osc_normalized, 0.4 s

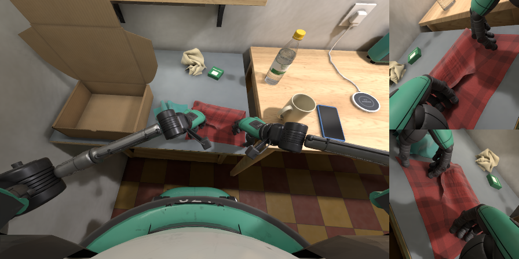R 361 -179 14, 0 0 -100, 88 47 0, 42, tips 15 18 124, 21 75 125, 4 75 125, -13 75 122, -28 78 109. L 391 -7 15, 1 0 -100, -82 57 0, 42, tips 15 -19 124, 21 -75 125, 4 -75 125, -12 -76 121, -28 -78 109. Base. Head 0 55. Camera 127 0 543, 46 0 -89, 0 -100 0

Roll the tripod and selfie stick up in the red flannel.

[-0.002, 0.002, 0.011, 0.000, 0.000, 0.000, 0.50, -0.002, 0.027, 0.000, 0.000, -0.029, -0.001, -0.001, -0.028, -0.002, 0.000, -0.029, 0.000, 0.000, -0.032, 0.000, 0.000, 0.000, 0.000, 0.000, 0.000, 0.000, 0.35, -0.002, -0.039, -0.001, 0.000, 0.034, -0.001, 0.000, 0.025, 0.000, 0.000, 0.025, 0.000, 0.000, 0.032, 0.000, 0.000, 0.000, 0.000, 0.000, 0.000]
